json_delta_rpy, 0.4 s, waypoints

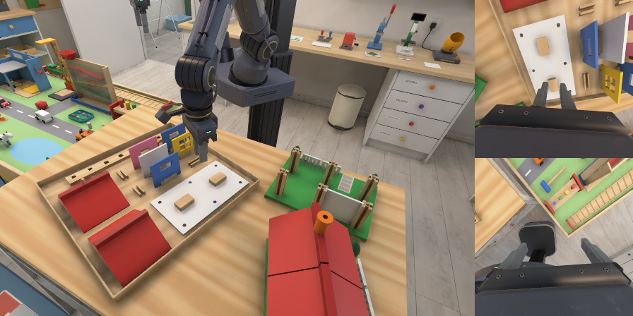R 374 -243 1049, 0 0 -100, 0 -100 0, 110. L 428 506 902, 0 1 -100, 0 -100 -1, 24. Base. Camera 620 1011 1345, -40 -65 -65, -87 49 4

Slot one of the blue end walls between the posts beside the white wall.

{"right": {"position": {"x": -0.1, "y": -0.3, "z": 0.0}, "rotation": {"roll": 0.1, "pitch": 0.0, "yaw": 0.0}}, "left": {"position": {"x": 80.0, "y": -80.8, "z": -11.0}, "rotation": {"roll": -0.2, "pitch": 0.3, "yaw": 17.6}}, "base": {"forward": -0.2, "left": 0.1, "turn_left": 0.0}}
